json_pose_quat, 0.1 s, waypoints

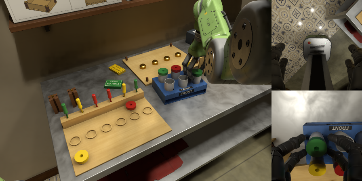R 225 -691 95, 0 0 -100, 74 67 0, 45, tips 19 -30 147, 18 31 147, -18 30 147, -18 -30 146. L 389 14 218, 0 0 -100, 0 -100 0, 126, tips 18 74 147, 18 -74 147, -18 -74 147, -18 74 147. Base. Camera 178 1 554, 34 -70 -63, -92 -39 -6
{"right": {"position": [0.225, -0.691, 0.095], "rotation": [0.000, 0.405, 0.914, -0.001], "gripper": 0.045, "thumb": [0.019, -0.030, 0.147], "index": [0.018, 0.031, 0.147], "middle": [-0.018, 0.030, 0.147], "ring": [-0.018, -0.030, 0.146]}, "left": {"position": [0.389, 0.014, 0.218], "rotation": [0.001, -1.000, 0.000, 0.001], "gripper": 0.126, "thumb": [0.018, 0.074, 0.147], "index": [0.018, -0.074, 0.147], "middle": [-0.018, -0.074, 0.147], "ring": [-0.018, 0.074, 0.147]}, "base": [0.000, 0.000, 0.000]}

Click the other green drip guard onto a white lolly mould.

{"right": {"position": [0.224, -0.691, 0.096], "rotation": [0.002, 0.404, 0.915, -0.003], "gripper": 0.041, "thumb": [0.018, -0.028, 0.147], "index": [0.018, 0.030, 0.147], "middle": [-0.018, 0.028, 0.147], "ring": [-0.018, -0.028, 0.147]}, "left": {"position": [0.388, 0.015, 0.218], "rotation": [0.000, -1.000, 0.000, 0.001]}, "base": [0.000, 0.000, 0.001]}
